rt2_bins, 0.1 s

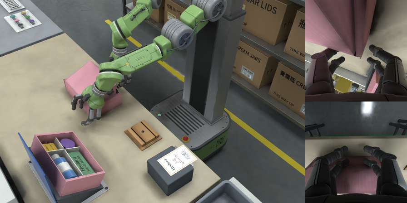R 512 34 55, 13 0 -99, -1 100 -1, 36, tips 19 -26 146, 18 26 146, -18 26 146, -18 -26 146. L 732 101 42, 42 -32 -85, 3 94 -35, 59, tips 18 38 147, 18 -37 147, -18 -38 147, -18 38 146. Base. Camera 1044 966 977, -43 -56 -70, -79 61 0

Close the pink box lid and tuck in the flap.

0 134 128 134 127 126 128 182 128 128 128 128 128 128 128 128 128 128 128 128 128 128 128 128 128 128 132 128 128 128 128 128 128 128 128 128 128 128 128 128 128 128
